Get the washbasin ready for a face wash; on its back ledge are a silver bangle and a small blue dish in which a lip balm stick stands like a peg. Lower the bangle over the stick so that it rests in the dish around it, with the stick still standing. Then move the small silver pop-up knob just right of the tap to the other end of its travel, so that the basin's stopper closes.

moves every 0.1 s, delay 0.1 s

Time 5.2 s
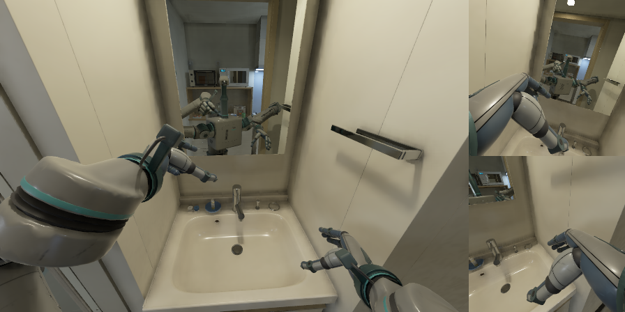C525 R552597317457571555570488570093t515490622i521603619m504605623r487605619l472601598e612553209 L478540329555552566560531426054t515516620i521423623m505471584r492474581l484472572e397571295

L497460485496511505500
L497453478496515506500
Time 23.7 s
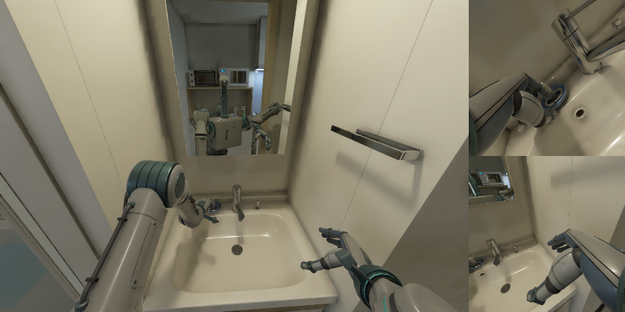C525 R552597317457571555570488570093t515490622i521603619m504605623r487605619l472601598e612553209 L466656406505593536489536408001t515464623i522426623m505470584r492474581l484472572e461550318

L500500499
hold
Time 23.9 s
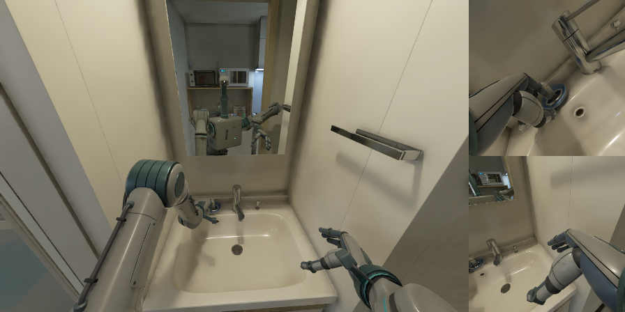C525 R552597317457571555570488570093t515490622i521603619m504605623r487605619l472601598e612553209 L466656405505593536489536408001t515464623i522426623m505470584r492474581l484472572e461549318

hold
L499494493
L500486487
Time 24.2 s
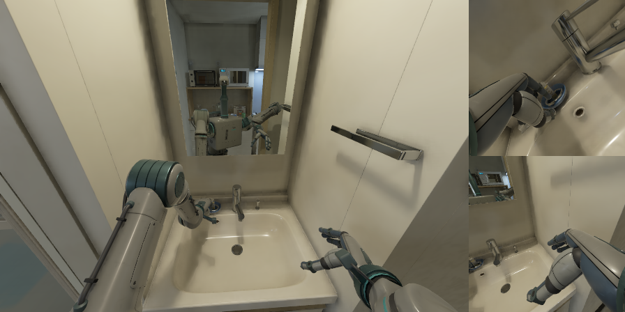C525 R552597317457571555570488570093t515490622i521603619m504605623r487605619l472601598e612553209 L466656405505593536489536408001t515464623i522426623m505470584r492474581l484472572e461549318

L509478491502499500500
L518472498504498500500
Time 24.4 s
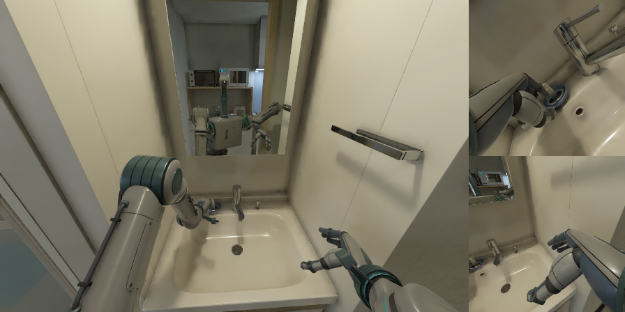C525 R552597317457571555570488570093t515490622i521603619m504605623r487605619l472601598e613553209 L467652402505593536489537408001t515464623i522426623m505470584r492474581l484472572e461546316

L526467502505497500500
L529464503505497500500
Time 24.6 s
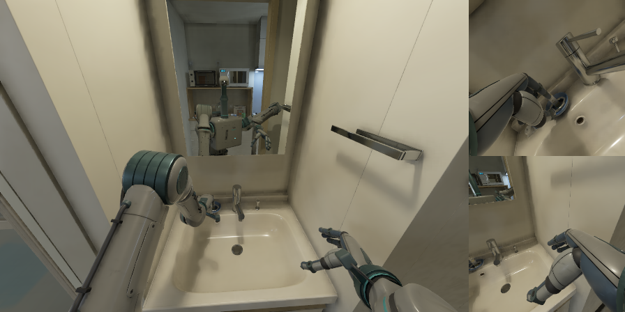C525 R552597317457571555570488570093t515490622i521603619m504605623r487605619l472601598e613553209 L471645402504592540491540409001t515464623i522426623m505470584r492474581l484472572e465542313

L532462503506497500500
L533463503506497500500
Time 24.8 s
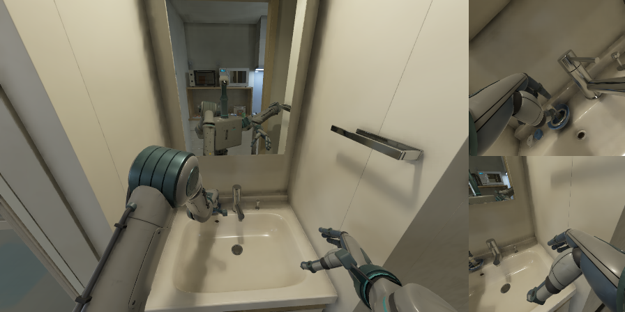C525 R552597317457571555570488570093t515490622i521603619m504605623r487605619l472601598e612553209 L478637403504590544493544410001t515464623i522426623m505470584r492474581l484472572e472539308

L535465504506497500500
L537467505506497500500
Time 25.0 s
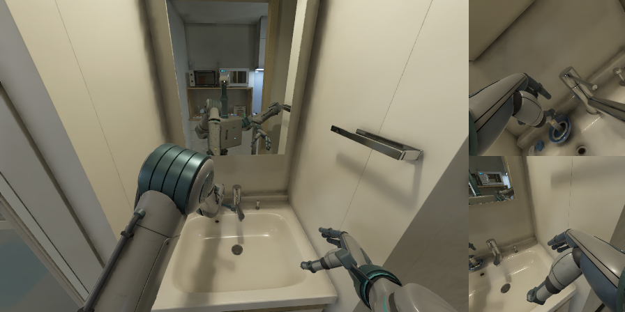C525 R552597317457571555570488570093t515490622i521603619m504605623r487605619l472601598e612553209 L485629404503588548495548412001t515464623i522426623m505470584r492474581l484472572e479536303

L541473506506497501500e535504478
L544481506507497501500e529509485
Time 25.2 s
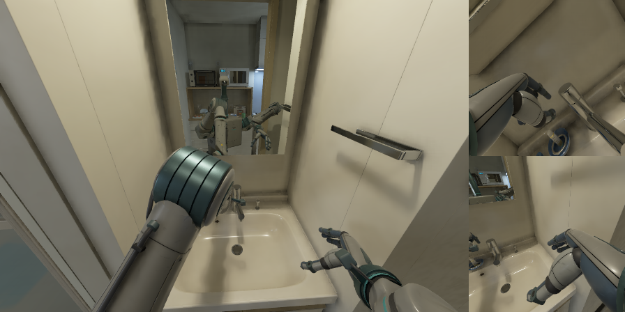C525 R552597317457571555570488570093t515490622i521603619m504605623r487605619l472601598e612553209 L493622405501586552497552415001t515464623i522426623m505470584r492474581l484472572e487536297

L546495508507497500500e525516496
L545511510506497500500e520522507
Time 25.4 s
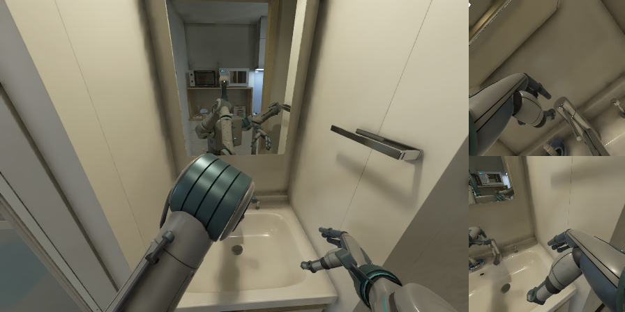C525 R552597317457571555570488570093t515490622i521603619m504605623r487605619l472601598e612553209 L504618407500583556498556417001t515464623i522426623m505470584r492474581l484472572e493537294

L540526511506497500500e513528518
L535536510506497499500e507533525
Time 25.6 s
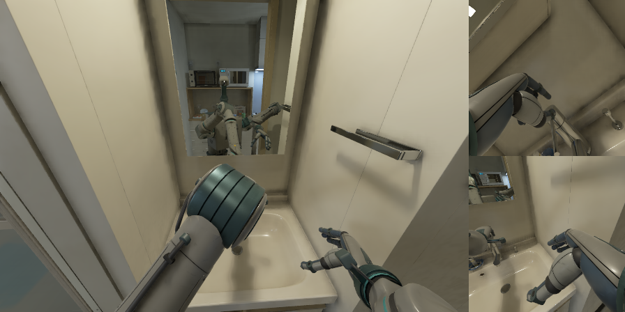C525 R552597317457571555570488570093t515490622i521603619m504605623r487605619l472601598e612553209 L513621409499580560500560420001t515464623i522426623m505470584r492474581l484472572e498542295

L530540510507497499500e502537529
L526540509507497500500e499540529
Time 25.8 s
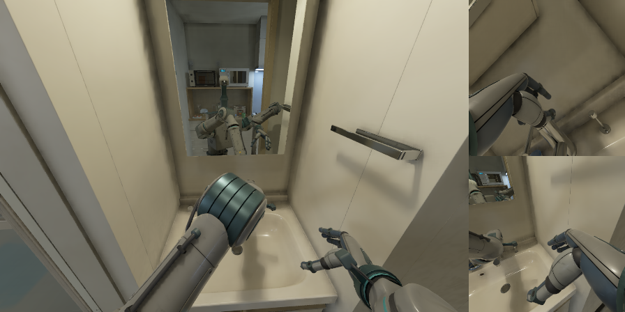C525 R552597317457571555570488570093t515490622i521603619m504605623r487605619l472601598e612553209 L520630411497578563502563422001t515464623i522426623m505470584r492474581l484472572e499549300

L521538508506497500500e500541523
L518535507505498499500e502541517
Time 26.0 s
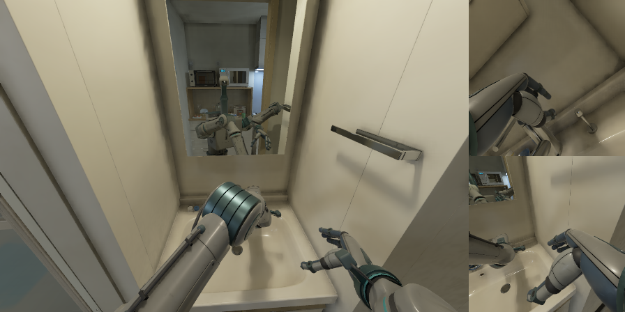C525 R552597317457571555570488570093t515490622i521603619m504605623r487605619l472601598e612553209 L525638413495575566504567426001t515464623i522426623m505470584r492474581l484472572e499558306

L515529505504499499500e501536513
L510521504503499500500e501528508
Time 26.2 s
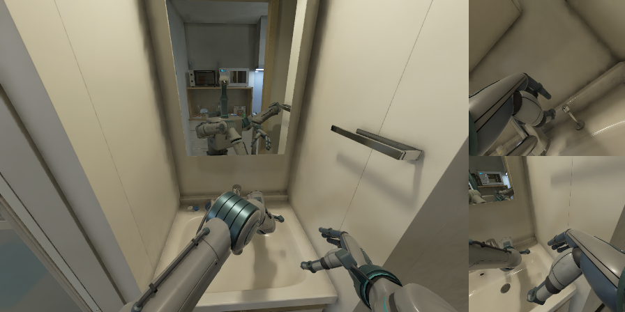C525 R552597317457571555570488570093t515490622i521603619m504605623r487605619l472601598e612553209 L529646415495572569506569428001t515464623i522426623m505470584r492474581l484472572e500567310

L505511502e501515503
L502504500501500500500
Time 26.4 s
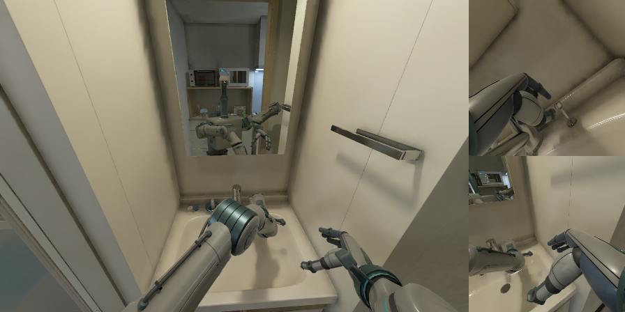C525 R552597317457571555570488570093t515490622i521603619m504605623r487605619l472601598e612553209 L531649416494571570506570429001t515464623i522426623m505470584r492474581l484472572e500573312

hold
hold
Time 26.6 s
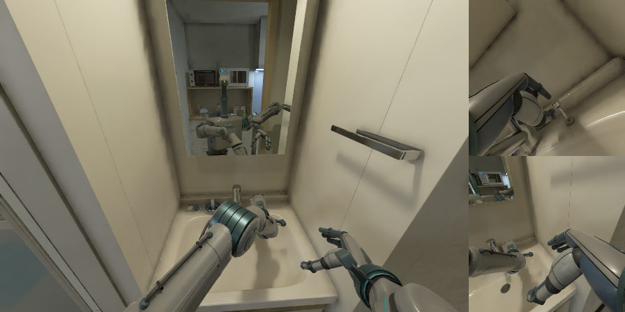C525 R552597317457571555570488570093t515490622i521603619m504605623r487605619l472601598e612553209 L531650416494571570506571430001t515464623i522426623m505470584r492474581l484472572e500574312

L501503501
L502507502
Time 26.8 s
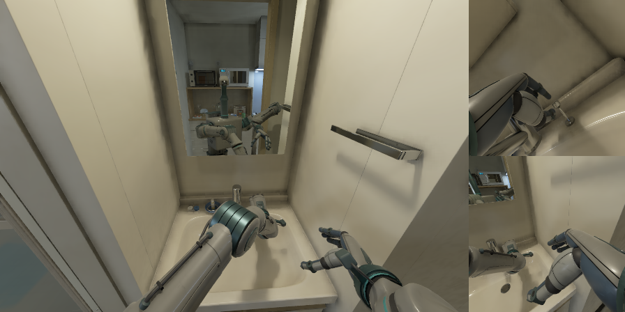C525 R552597317457571555570488570093t515490622i521603619m504605623r487605619l472601598e612553209 L531650416494571571506571430001t515464623i522426623m505470584r492474581l484472572e500575312

L501509502
L501509501
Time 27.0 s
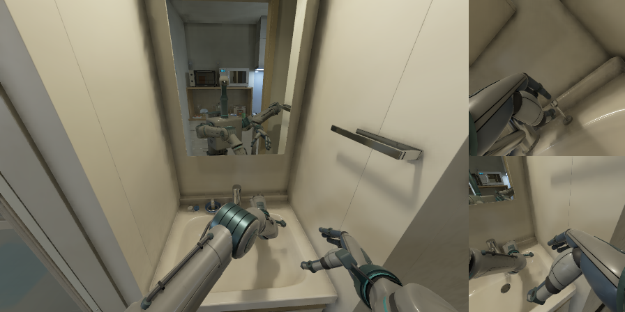C525 R552597317457571555570488570093t515490622i521603619m504605623r487605619l472601598e612553209 L531652416494571570506571430001t515464623i522426623m505470584r492474581l484472572e500576313

L501509500
L500509500i499500499
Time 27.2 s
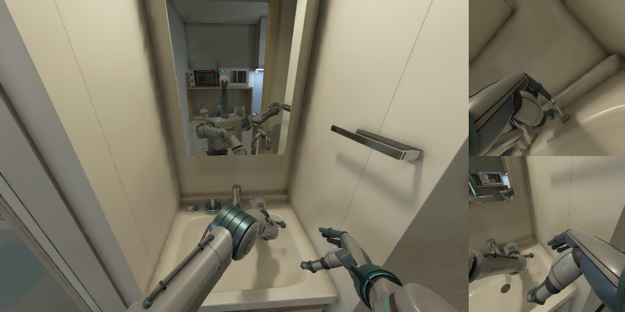C525 R552597317457571555570488570093t515490622i521603619m504605623r487605619l472601598e612553209 L531653417494571571507571430001t515464623i522426623m505470584r492474581l484472572e500578313

L500511500i499499499
L500511500
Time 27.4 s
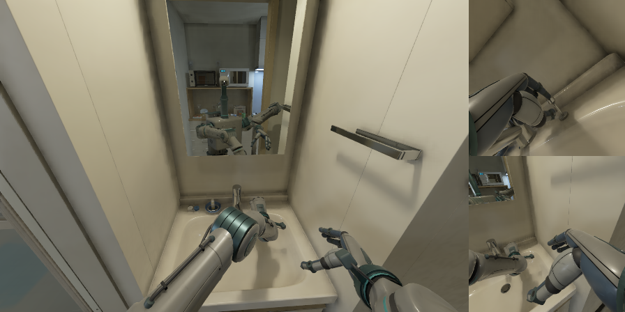C525 R552597317457571555570488570093t515490622i521603619m504605623r487605619l472601598e612553209 L532655417494570571506571430002t515464623i521425623m505470584r492474581l484472572e500580313

L500511500i499503499
L500509500i500506500
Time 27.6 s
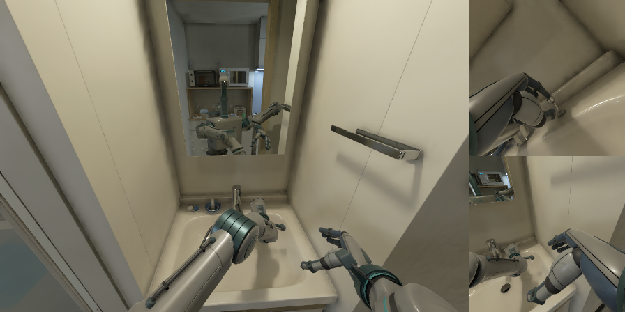C525 R552597317457571555570488570093t515490622i521603619m504605623r487605619l472601598e612553209 L531657416494570571506571430002t515464623i521423622m505470584r492474581l484472572e500582313

Li500507500
L500504500i501506500
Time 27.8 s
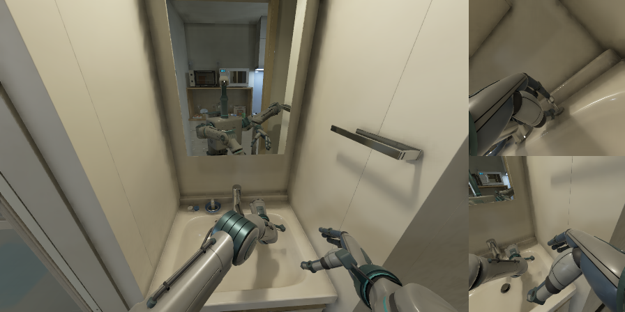C525 R552597317457571555570488570093t515490622i521603619m504605623r487605619l472601598e612553209 L532658417494570571507571430002t515464623i521423623m505470584r492474581l484472572e500583314

Li501507500
hold
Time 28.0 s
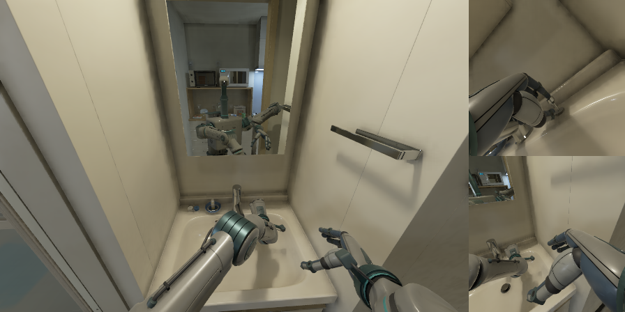C525 R552597317457571555570488570093t515490622i521603619m504605623r487605619l472601598e613553209 L532658417494570571507571430002t515464623i521424623m505470584r492474581l484472572e500583314

L500502500t500508499i500506500m500489521r498489519l498494516
L500493498t500524499i499493500m499455537r494447539l492467534
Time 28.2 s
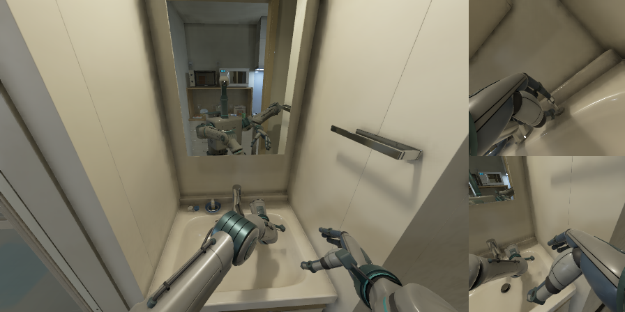C525 R552597317457571555570488570093t515490622i521603619m504605623r487605619l472601598e613553209 L532658417494570571507572430002t515464623i522424623m506470584r492473581l484472572e500583314

L500483494499501500500t499535500i499481499m498442537r494440536l488439529
L499475484501502500500t500535500i500468494m499439520r498438520l490439513
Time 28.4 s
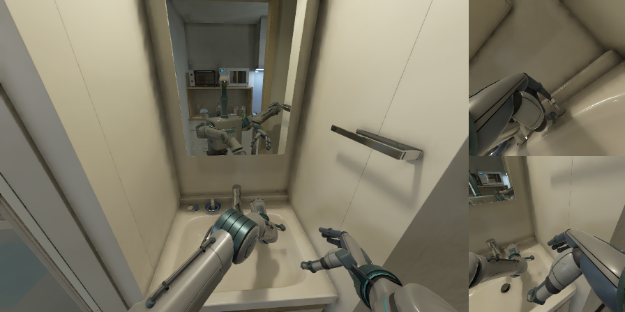C525 R552597317457571555570488570093t515490622i521603619m504605623r487605619l472601598e612553209 L531656416494570571506571430027t515476622i521423623m505447612r488448612l479457598e500581313

L497474474502504500500t500526500i500477496m500462505r501465503l495456495e497460492
L495475467502506500500t500515499i500489497m500479500r502482499l500480493e492458493
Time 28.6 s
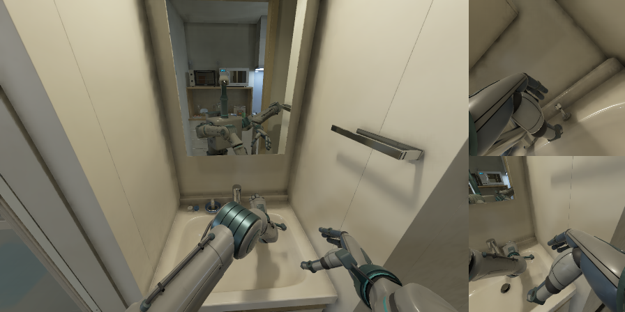C525 R552597317457571555570488570093t515490622i521603619m504605623r487605619l472601598e612553209 L531650411496570572505572431079t515499623i521402621m504408624r487409622l472413605e501574311

L495478465502506500500r501492498l500490495e492462491
L495480464502506500500r500494499e491466490
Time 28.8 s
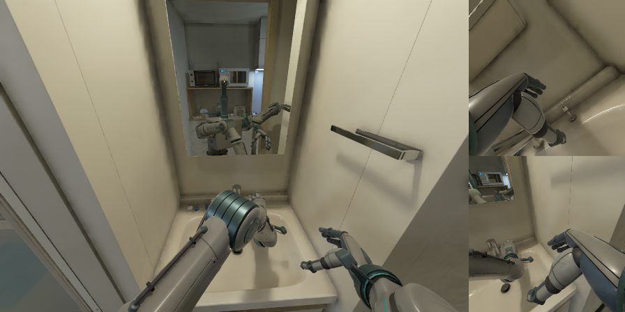C525 R552597317457571555570488570093t515490622i521603619m504605623r487605619l472601598e612553209 L530645404499568573501573432093t515508623i521396619m504397623r488399620l472401600e500565310

L496479463503507500500l500498499e490468489
L496479465503506500500e494471486
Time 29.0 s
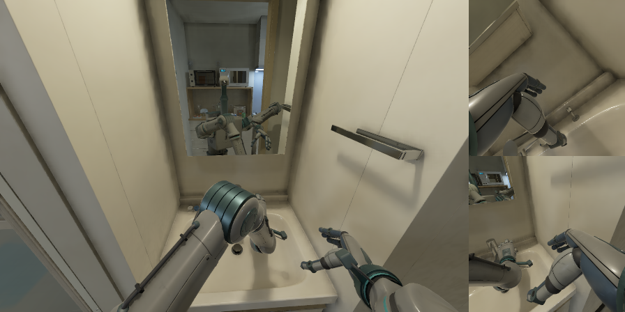C525 R552597317457571555570488570093t515490622i521603619m504605623r487605619l472601598e612553209 L530640396503567574498574433093t515510622i521396619m504395623r488395620l471398598e498557307

L495482469502505500500e493475488
L497486474501505500500e490480493
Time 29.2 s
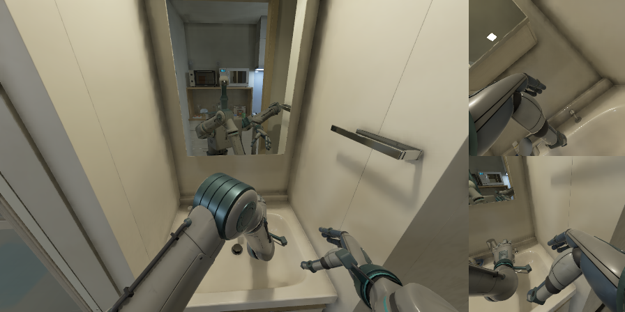C525 R552597317457571555570488570093t515490622i521603619m504605623r487605619l472601598e613553209 L529636388506565576495576435093t515510622i521396619m504395623r488394620l472398598e496551305

L498489481501504500500e492486494
L499494490e496493496
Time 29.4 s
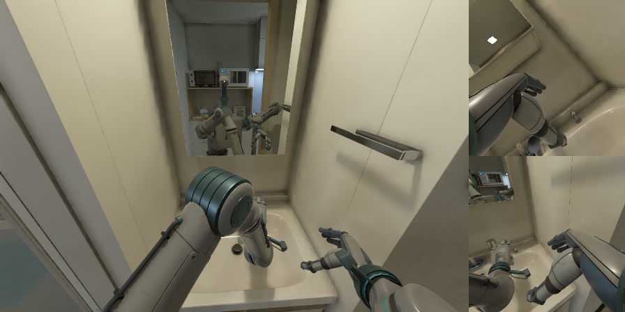C525 R552597317457571555570488570093t515490622i521603619m504605623r487605619l472601598e613553209 L529633383509565576493576436093t515510622i521396619m504395623r488394620l472398598e494547303

hold
L500500500
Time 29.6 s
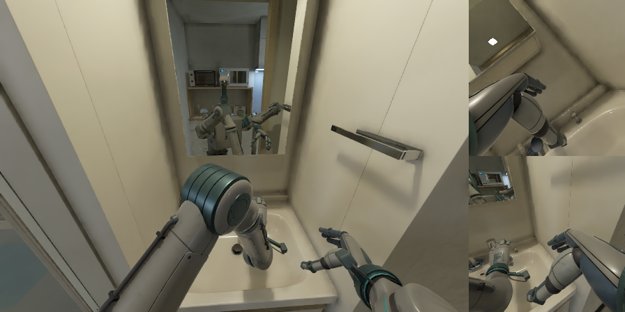C525 R552597317457571555570488570093t515490622i521603619m504605623r487605619l472601598e613553209 L528631381509564576492577436093t515510622i521396619m504395623r488394620l472398598e493545302

hold
hold
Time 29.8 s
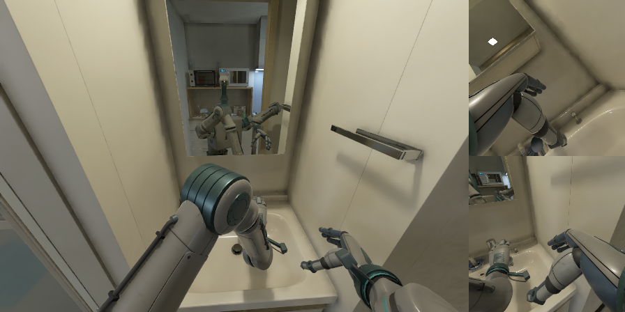C525 R552597317457571555570488570093t515490622i521603619m504605623r487605619l472601598e612553209 L528632381509564576492577436093t515510622i521396619m504395623r488394620l472398598e493545301

hold
hold
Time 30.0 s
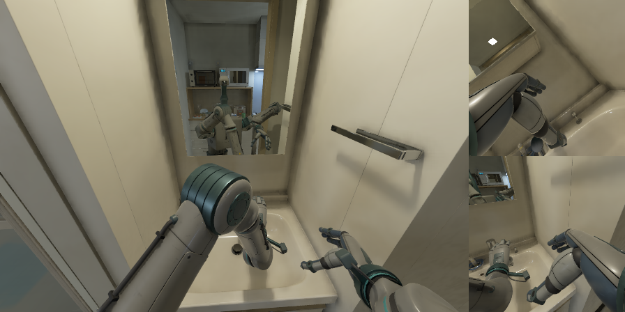C525 R552597317457571555570488570093t515490622i521603619m504605623r487605619l472601598e612553209 L528631381509564576492577436093t515510622i521396619m504395623r488394620l472398598e493545302

hold
hold
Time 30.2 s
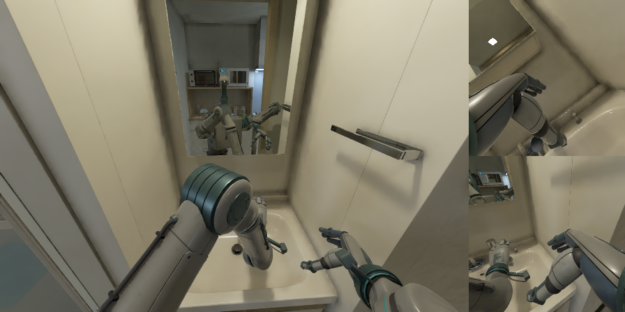C525 R552597317457571555570488570093t515490622i521603619m504605623r487605619l472601598e612553209 L528631381509564576492577436093t515510622i521396619m504395623r488394620l472398598e493545302

hold
hold
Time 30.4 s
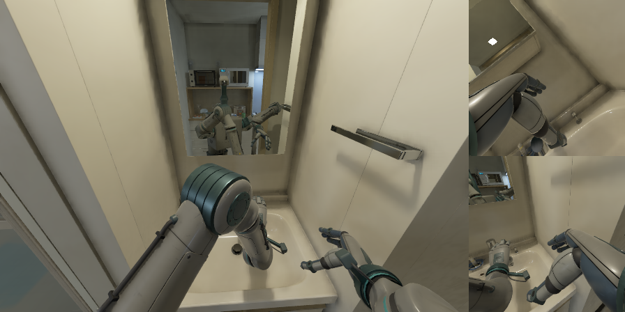C525 R552597317457571555570488570093t515490622i521603619m504605623r487605619l472601598e612553209 L528631381509564576492577436093t515510622i521396619m504395623r488394620l472398598e493545302

done
